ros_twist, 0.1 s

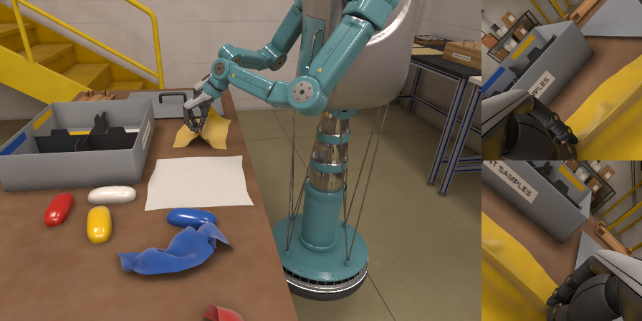R 481 -130 62, -2 0 -100, 99 -16 -2, 0, tips 14 39 125, 22 50 126, 4 48 126. L 512 65 63, -2 0 -100, -99 16 2, 0, tips 15 -40 125, 24 -50 125, 4 -49 125. Base. Camera 503 1126 510, -11 -87 -48, -99 13 0

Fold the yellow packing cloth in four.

right_twist: {linear: {x: 0.010, y: -0.002, z: 0.021}, angular: {x: 0.00, y: 0.00, z: 0.00}}
right_gripper: {position: 0.000}
right_thumb: {thumb_x: 0.000, thumb_y: 0.000, thumb_z: 0.000}
right_index: {index_x: 0.000, index_y: 0.000, index_z: 0.000}
right_middle: {middle_x: 0.000, middle_y: 0.000, middle_z: 0.000}
left_twist: {linear: {x: 0.010, y: -0.003, z: 0.022}, angular: {x: 0.00, y: 0.00, z: 0.00}}
left_gripper: {position: 0.000}
left_thumb: {thumb_x: 0.000, thumb_y: 0.000, thumb_z: 0.000}
left_index: {index_x: 0.000, index_y: 0.000, index_z: 0.000}
left_middle: {middle_x: 0.000, middle_y: 0.000, middle_z: 0.000}
cmd_vel: {linear: {x: 0.000, y: 0.000}, angular: {z: 0.00}}
